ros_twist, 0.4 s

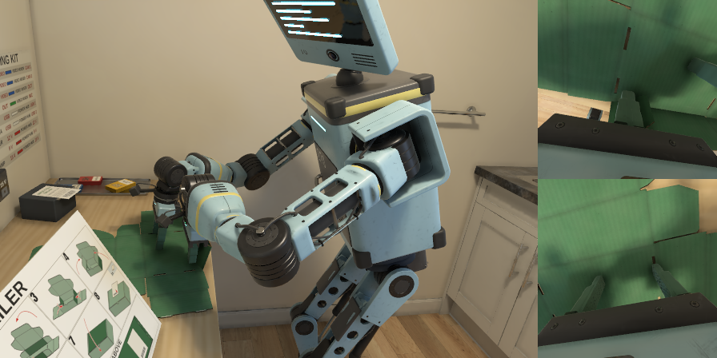R 569 -15 16, 17 4 -98, 26 -97 0, 84. L 461 109 30, 7 -8 -99, 26 -96 10, 0. Base. Camera 398 982 599, -13 -93 -36, -99 10 9

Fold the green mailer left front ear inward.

right_twist: {linear: {x: 0.000, y: 0.000, z: -0.001}, angular: {x: 0.00, y: 0.00, z: 0.00}}
right_gripper: {position: 0.084}
left_twist: {linear: {x: 0.041, y: 0.004, z: 0.010}, angular: {x: 0.17, y: 0.07, z: 0.00}}
left_gripper: {position: 0.000}
cmd_vel: {linear: {x: 0.000, y: 0.000}, angular: {z: 0.000}}
